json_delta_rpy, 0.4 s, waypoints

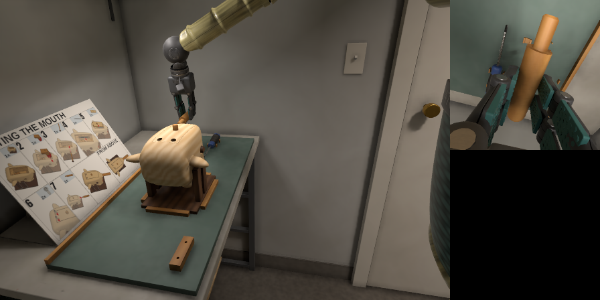R 847 -557 1008, 4 -18 -98, 98 17 1, 27. Base. Camera 293 341 1329, 37 -83 -42, -92 -39 -4

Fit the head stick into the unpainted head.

{"arm": {"position": {"x": -46.3, "y": 31.3, "z": 20.6}, "rotation": {"roll": 0.2, "pitch": 0.8, "yaw": -0.1}, "grip": 0.00}, "base": {"forward": 0.1, "left": 0.0, "turn_left": 0.0}}
